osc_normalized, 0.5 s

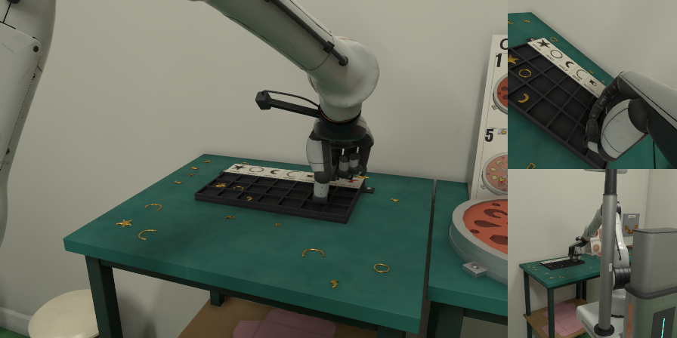R 707 -23 862, -2 6 -100, 95 32 0, 0, tips 24 54 154, 26 76 156, 9 63 93, -14 59 83, -31 58 75. Base. Camera 16 -345 1198, 78 53 -34, 56 -83 -2

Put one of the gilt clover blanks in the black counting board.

[0.014, 0.010, 0.017, 0.000, 0.000, 0.000, 1.00, -0.002, -0.034, 0.006, 0.000, 0.028, 0.007, 0.000, 0.000, 0.000, 0.000, 0.000, 0.000, 0.000, 0.000, 0.000, 0.000, 0.000, 0.000]
